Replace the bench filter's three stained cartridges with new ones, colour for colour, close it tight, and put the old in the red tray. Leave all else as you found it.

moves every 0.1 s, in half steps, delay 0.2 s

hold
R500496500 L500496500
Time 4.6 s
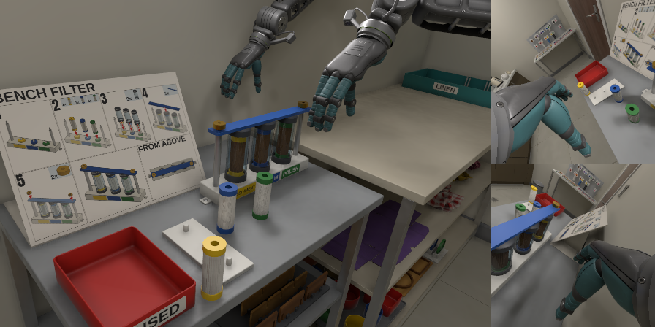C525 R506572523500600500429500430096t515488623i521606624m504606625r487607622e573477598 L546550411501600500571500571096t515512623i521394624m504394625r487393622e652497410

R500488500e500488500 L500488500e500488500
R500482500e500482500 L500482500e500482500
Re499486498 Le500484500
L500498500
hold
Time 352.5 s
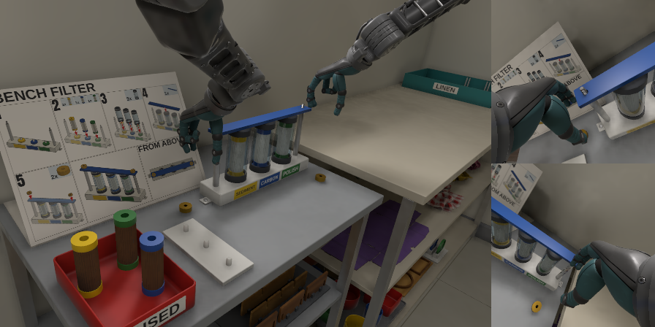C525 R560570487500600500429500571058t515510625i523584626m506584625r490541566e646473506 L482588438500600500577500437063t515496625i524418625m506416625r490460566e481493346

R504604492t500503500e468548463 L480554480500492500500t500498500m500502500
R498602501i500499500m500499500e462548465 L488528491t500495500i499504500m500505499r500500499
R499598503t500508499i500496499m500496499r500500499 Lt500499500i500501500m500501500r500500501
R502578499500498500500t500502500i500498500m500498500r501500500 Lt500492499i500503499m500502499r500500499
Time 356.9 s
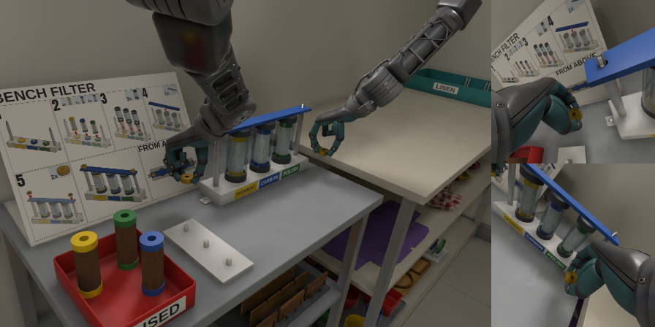C525 R562595483500600500417500556021t515529624i524566625m506565624r490542556e639484500 L476596432500600500591500458022t516471624i524434626m506434625r490457556e486496348

R491414512500458500500e510432569 L506424506500460500500t501487496i499508498m500505498e527504499
R490422514500458500500 L507428508498462501500t501485496m500506498e527506505
R486432515499460498500 L508432510498462501500i499509498e532510512
R484440521499462498500 L512440511500462500500e538514518
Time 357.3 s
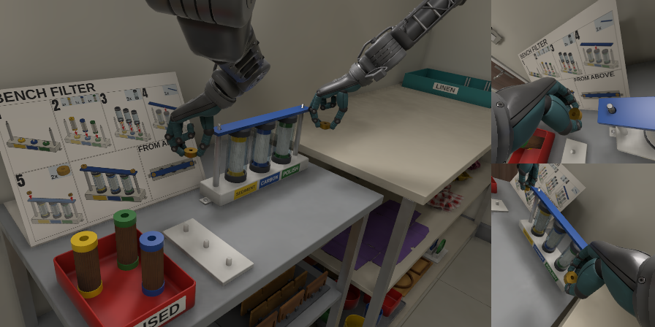C525 R560577485500600501404500530021t515529624i524566625m506565624r490542556e643471513 L478580434500600500599500485022t516471624i524434625m506434625r490457556e491496346

R475446532500462500500 L512450511500462500500e540516524
R465460544498462501500 L515454518498464501500e542518534
R455476558497462499500 L525454527498466501500e544520546
R454488561500464500500 L533462539500466500500
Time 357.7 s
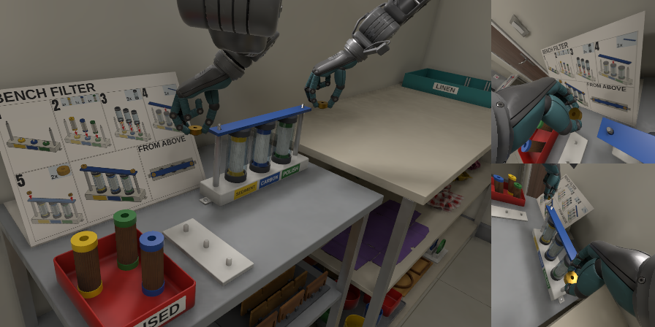C525 R556565490500600501400500502021t515529624i524566625m506565624r490542556e642459524 L480569436500600500599500511022t516471624i524434626m506434625r490457556e498498349

R461496552500470500500 L543478548500464500500
R475506532500480500500 L544492546500466500500
R485518518 L537500538500472500500
R494522506 L523510522498482501500
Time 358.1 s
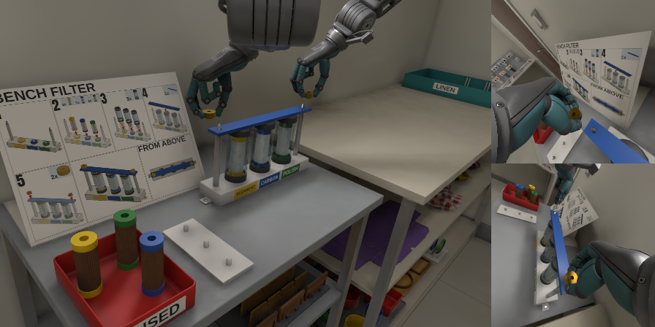C525 R548563501500600500402500479021t515529624i524566625m506565624r490542556e635455532 L488562444500600500593500535022t516471624i524434626m506434625r490457556e508502360

R498514501 L512520511
L504522505500498500500
hold
L500504500
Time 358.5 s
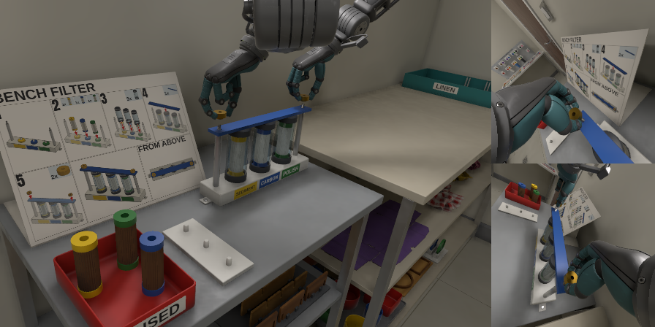C525 R546566503500600500403500477021t515529624i524566625m506565624r490542556e631456534 L492565448500600500589500545022t516471624i524434626m506434625r490457556e515504370

hold
hold
hold
R500508500 L500506500
R501514502 L500512500
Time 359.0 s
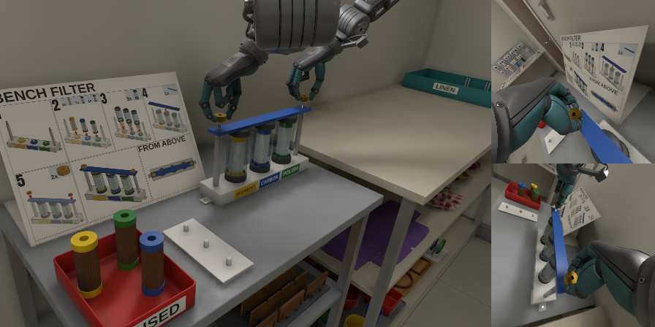C525 R547566503500600500403500477021t515529624i524566625m506565624r490542556e632456534 L492566448500600500589500546022t516471624i524434626m506434625r490457556e515504370

R500518500 L500516500
R500514500 L500514500
Rt502513496r500501500
hold
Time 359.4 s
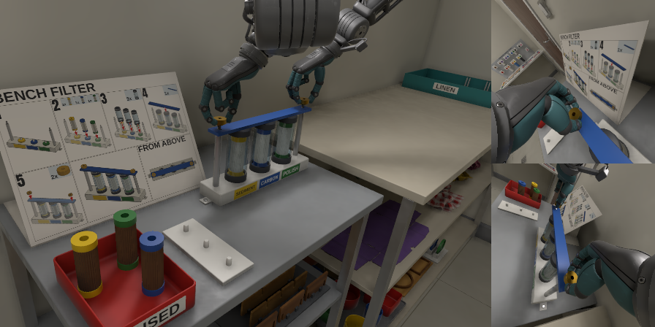C525 R547569503500600500403500477021t515529624i524566625m506565624r490542556e631458533 L492568448500600500589500546022t516471624i524434626m506434625r490457556e515504370

R498500501
hold
R500500500
R500502500 L500502500m500505499
R500506500 L500506500
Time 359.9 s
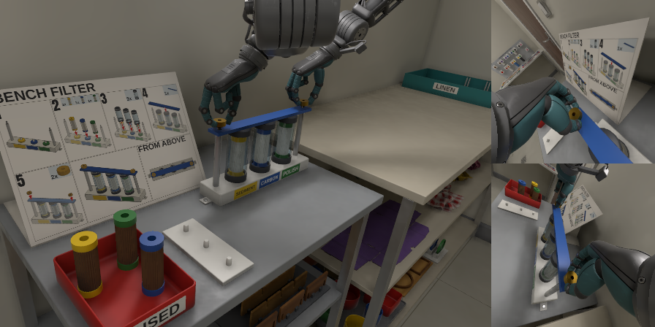C525 R546570503500600500403500477021t516529624i524566625m506565624r490543556e631459533 L492569448500600500589500546022t516471624i524434626m506434625r490457556e515504370

R500508500 L500508500
hold
Lt501487497
Lt501488497i498508498m500504499
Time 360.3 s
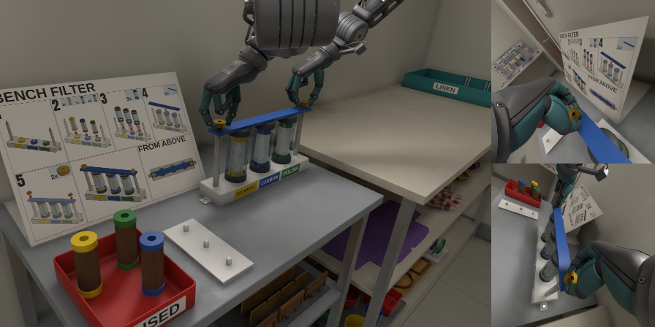C525 R546570503500600500403500477021t515529624i523566625m506564624r490543556e631459533 L492570448500600500589500546021t515471624i524434626m506434625r490457556e515504370

hold
R502502499500504500500t502517495i499492498m500494498 L500502500500504500500t501489497i499507498
R499502498500522500500t503524492i499488497m499491497 L500502500500522500500t501490497e476500481
R499504498500542500500m499490496 L502502499500544500500
R499504498500558500500t503524492 L499502498500560500500t501489497i499508498
R499502498500574500500t504523493m500492497 L500502500500574500500t502486496i499509497m500505498
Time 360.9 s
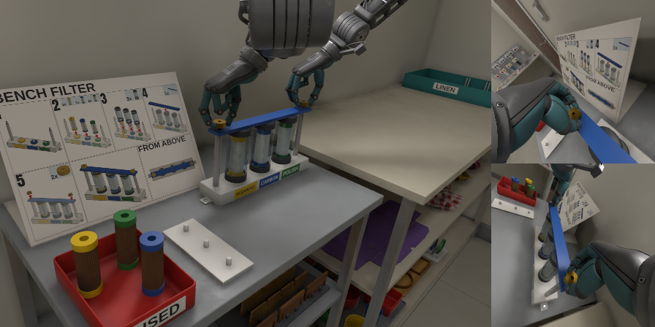C525 R547570503500600500401500487020t515529624i524565625m506564624r490543556e632460531 L492570448500600500593500537022t515471624i524434625m506434625r490457556e514504369

R500502500500586500500t504520494i498491497m500493498 L500502500502586499500t502484495i498510497m500506498e416482437
R500502500501600502500t504518495i498492498m500494498 L498502501502600499500t502483495
R498502501503610501500t504515496i498493498m500495498 L498502501502612499500t502481494i498511497m500507498
R498502501503618501500t504514496i499494498e492584399 L498500501500618500500t502480494i499512497e369450449
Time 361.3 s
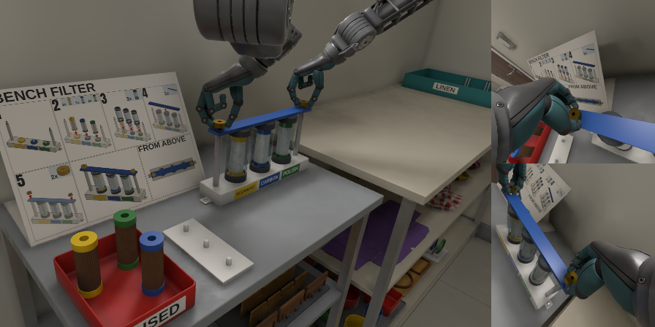C525 R547570503500600499407501538020t514529624i524565625m506564624r490543556e640468519 L492570448500600500599500485021t515471624i523434625m506434625r490457556e501502359

R498502501503620501500t503513497m500496499 L500500500500620500500
R498502501503620501500 L501500502502620499500t502481494i499511497
R498502501501620502500t504517495i499493498m500495498e442582385 L501500502501620497500t502482494i499510497m501505498e372432503
R498502501501612502500m500495498 L501500502501612497500t503484495i499509497
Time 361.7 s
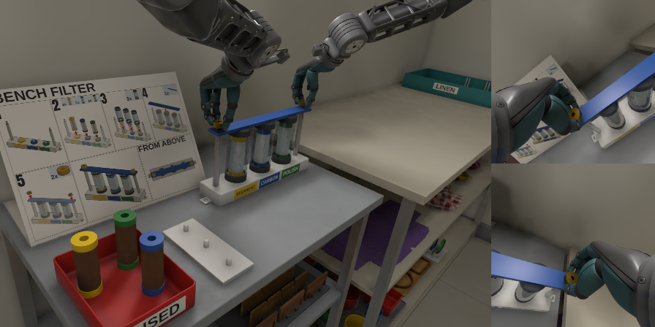C525 R547571503500600500463500593021t515528624i524565625m506564624r490543556e640483500 L492570448499600499558500418021t515471624i523435625m505435625r490457556e477493348

R498502501502600499500 L503500501501600497500t503486496i499508498m501504499
R499502503502592499500t505518495i499492498m500494498e428544422 L504500501502590499500i499507498
R499502503500586500500t505519495i499491498m500493498 L504500501502584499500t503484496m500504499e417446570
R499502503500576500500t504515496i499493498m500494498 L503502501499576498500t502488497i499506498m500503499e431452573
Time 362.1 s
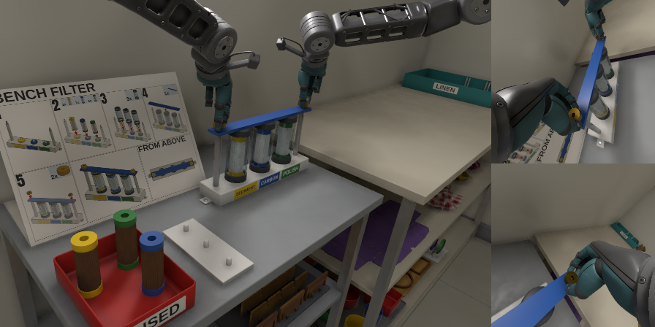C525 R547571503500600500536500593021t514529624i524565625m506564624r490543556e628496479 L492570447499600500487500401022t515472624i523435625m506435625r490457556e454481352

R499502503502550499500t501505499i499498499m500498499 L503502501499548498500t501496499i500502499m500501499
R501502502502518499500t500499500i500501500m500501500 L504500501499516498500t500501500i500499500m500499500
R501502502500478500500t500497500i500503500m500503500 L506502500499476498500t499503500i500497500m500496500e519516476
R501502502500446500500t501495500i500505500m500505500 L504502499499446498500t499504500i500495500m500494500e543532449
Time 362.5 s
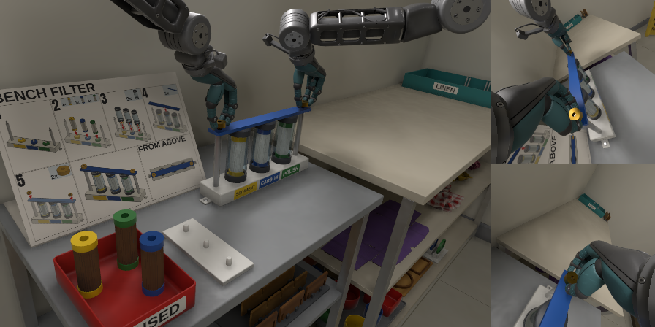C525 R547571503500600500572500570022t514528624i524566625m506565624r490543556e616502468 L491570447499600500447500415023t516473624i524434625m506435625r490457556e440472364

R503500501500424500500t501493500i500507500m500507500r500498504 L504502499499424498500t500506500i500494500m500493500r500502504e566546434
R500500500501416497500i500504500r500499505 L497500503500414500500r500501505
R500500500499410498500t501497500i500502500m500503501r500499505 L496500501500408500500t500503500m500498500r500501505e596556442
R500500500500398500500r500499505 L498498501499396503500i500499500r500501506
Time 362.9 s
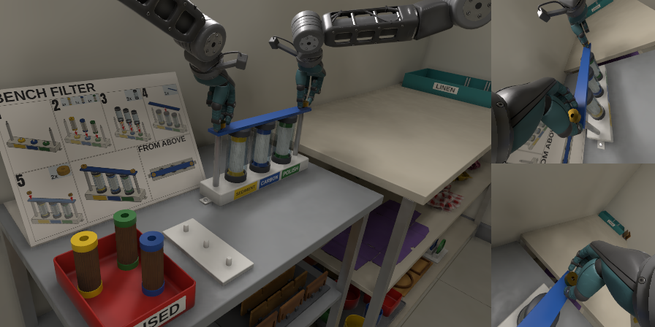C525 R547571503500600500540500592035t514522624i524572625m506572624r490542558e623499474 L492570447501600500482500402035t515479624i524429625m506428625r490458558e447477356

R500498500500388500500r500499505e565428611 L496498501499386503500r500501505e620564479
R502498499499384498500r500499504 L500500500501380502500
R500498500497382499500m501500500 L496500499501380502500r500500502e628562520
R500500500497382499500 L497500499498380501500t500499500e620556544
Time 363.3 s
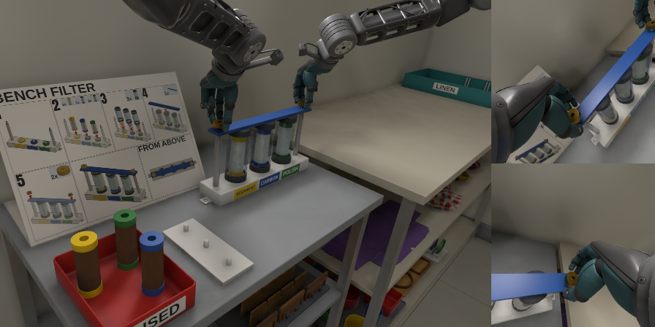C525 R547571503501600501469499595038t515520624i524573625m506573625r490541565e636489492 L492570448501600500552499415038t515480624i524427625m506427625r490459565e468489348

R501498502498384501500 L498500501498382501500
R499498503498392501500 L498500501498388501500e609538567
R500500500497400499500t500503500i500498500m500496500 L501500497498396501500t500496500i500503500m500503500
R496500501497414499500t500505500i500496500m500495500 L499500498496410501500t500495500i500504500m500505500
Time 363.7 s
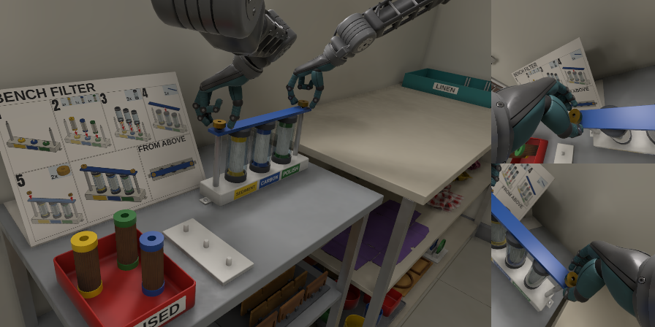C525 R547570503500600501409500542038t515520624i524573625m507573625r490540566e641473513 L491570448501600501598499480037t515480624i524427625m506427625r490459566e492500354

R495498504498426501500m500495500 L499500498496426501500t500495500i500504500
R499498503498444501500t500504500i500496500m500495500e462470549 L501500497498444501500t500496500i500504500m500505500
R498498505498470501500t500503500i500496500 L500500500498468501500t500496500i500504500m500504500
Rt500503500i500496500 Lt500498500i500499500m500501500
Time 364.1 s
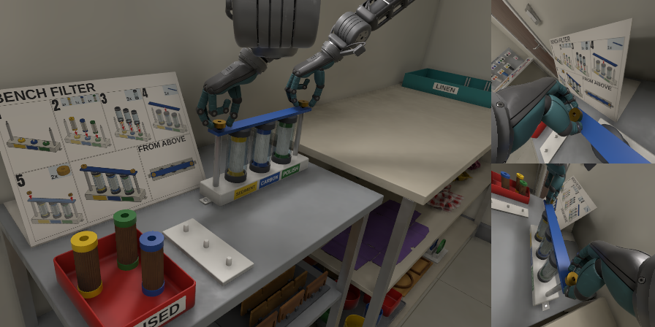C525 R547570502500600501401500485029t515524624i524569625m507568625r490540566e635462528 L492570448500600500593500538028t515475624i524431625m506431625r490459566e510504367

Rt500505499i500498500m499496499 Lt501487497i499504499m500504498r500500498
R499502498500500500500t501517495i499494498m499492496r500500497 Lt503475492i499510497m499510496r500500497
Rt502522493i498491497m499489495 Lt503471489i499513496m499512495r500500497
Rr500500497 Lt503474490i499512496r500500497
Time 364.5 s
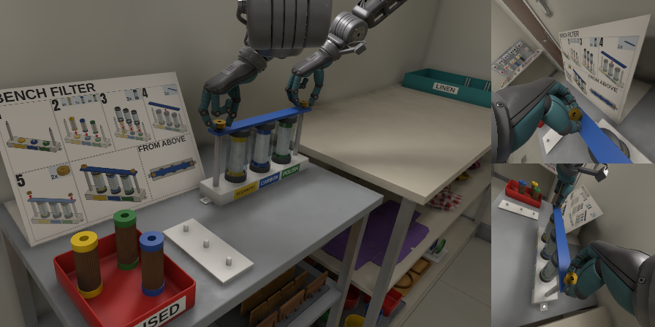C525 R546570503500600500403500477024t515527624i524566625m506566626r490540566e632460531 L492570448500600500589500546023t515472624i523433625m506434625r490459565e513504370

Rt502521493i499490497m500489496r500500497 Li498513496m500512495r500500497
Lt503476492i498512497m500512496r500500497
Rr500500497 Lt503478492i498511497m500511496r500500497
Rt502519494i498491498m500490497r500501497 Lt502480494i499509498m500509497r500499497
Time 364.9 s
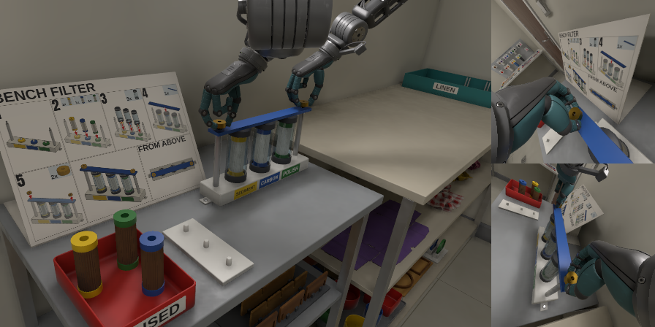C525 R546570503500600500403500477021t515529624i524565625m506564625r490540561e632460531 L492570448500600500589500546021t515471624i524434625m506435624r490459561e513504370

R497500497t502517495i498492498m500491497 Lt502483495i499507498m500507498r500499497
Rt501516495i499493498m500492497r500501498 Lt502486496i499506498m500506498
R497500499r500501498 Lt501488497i499505499m500505499r500499498
Lt501489497i499504499
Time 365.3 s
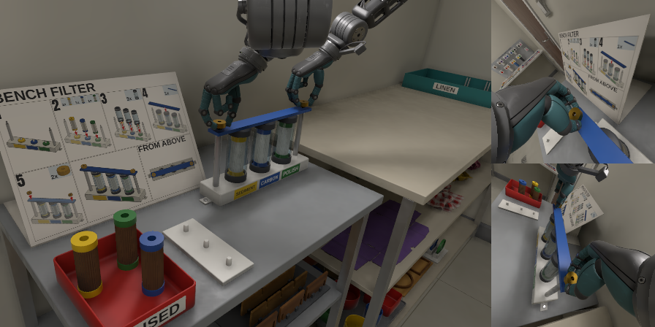C525 R546570503500600500403500477021t515528624i523565625m506564625r490541558e632460531 L492570448500600500589500546022t515472624i524434625m506435625r490458557e513504370

R497500499500502500500r500501499 L497500499500502500500t501488497i499505499m500505498r500499499
R497500497500518500500t502519494i499492498m500491497r500501499e515512482 L497500499500520500500t502485496i499506499m500506498e477498483
R497500497500542500500t502520494e530522464 L497500499501542502500t502484495i499507498m500506497
R497500497501562502500i498492498 L497500499503562501500
R497500497501576502500i498493498 L498500501502576499500
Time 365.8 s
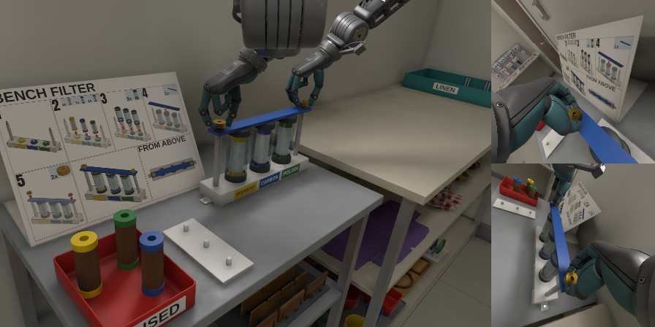C525 R546570503500600500401500485021t514528624i524564625m506564625r490543556e633461530 L492570448500600500593500538022t515472624i523434625m506435625r490457556e512504369

R497500499501586502500t503517495i499494498m500492497e532548429 L498500501500586500500t501481495i499508498m499507498
R496500499501600502500t504516496 L499500503500598500500t502477493i499510497m499509497e398472441
R496500501501610502500m500492497 L499500503502610499500t502477492i499511497
R496500499501618502500i499495499 L498500501502618499500t502479493i499510497
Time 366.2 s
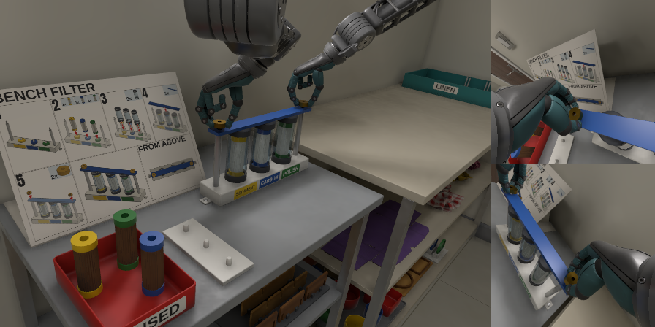C525 R547570503500600500407500538021t513528624i524564625m506564625r490543556e641469518 L492570447500600499599500485021t515471624i523434625m506435625r490457555e499502358

R498500501501620502500t505516496m500493497e476584385 L499500503502620499500t502480494i499509498m500508497e373440465
R498500501503620501500t505515496 L501500502502620499500t502482494
R498500501503620501500e439580384 L501500502502618499500t502483495i499508498
R497502499503612501500t505514496 L503500501501610497500t502484496i499507498m500507498
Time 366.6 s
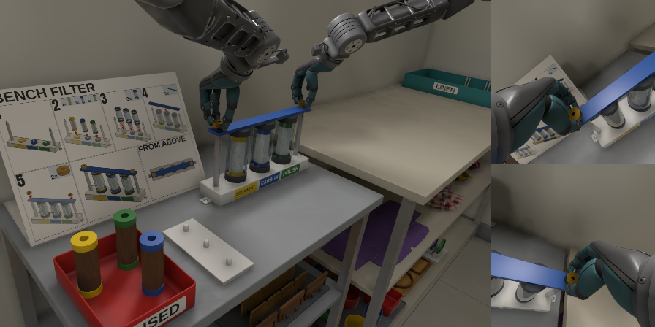C525 R547571503500600499464501593022t513528624i524565625m506565625r490543556e640483498 L491570447499600499557500418021t515471624i524435625m506435625r490457555e475493349

R497500499500600500500 L503500503501598497500t501485496m500506498
R498500501500590500500t505514496 L505500502501590497500t501486496i499506498
R498502501500584500500t505516496i498492498m500491497e426532435 L504500501502584499500t502486496m501505498e417446572
R497500499500576500500t503512497i499494498m500493498 L503500501500574500500t502490497i499504499m501504498e431450575
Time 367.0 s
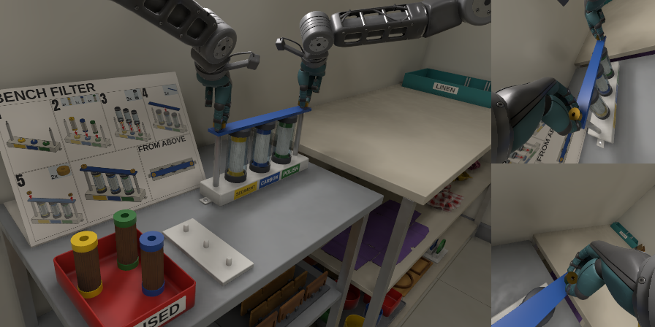C525 R547571503500600500536500593021t514529624i524565625m506565625r490543556e628497476 L491570447499600500487500401022t514472624i524435625m506435625r490457555e453480352

R497500499500550500500t501504499i500498499m500498499 L503500501499548498500t501496500i500501500m500501500
R498502501500518500500t500499500i500501500m500501500 L504500501499516498500t500501500i500499500m499499500
R498500501500476500500t500496500i500503500m500503500 L506500500499476498500t499503500i500497500m499497500e523520470
R500500500500442500500t500495500i500505500m500504500 L504502499497442499500t500504499i500495500m500495500e551540440
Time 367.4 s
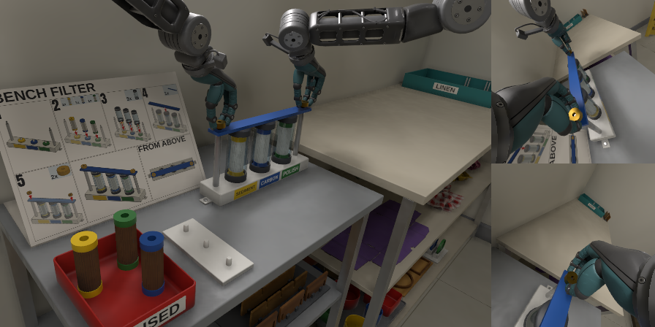C525 R547571503500600500572500569023t514528624i524566625m506566626r490543556e616502465 L491570447500600500447500415023t514473625i524434625m506435625r490457555e439471365

R502500499501420497500t501493500i500506500m500506499r500498504 L502502499499422498500t501506499i500494500m500493500r500502505e569550431
R500500500501414497500r500499505 L496500501500414500500t501504500m501495500r500501505
R500500500500408500500m500503500r500499506 L496500501501406502500i500497500r500501506e594556443
R500500500498398501500r500499506 L496500501501394502500r500501505
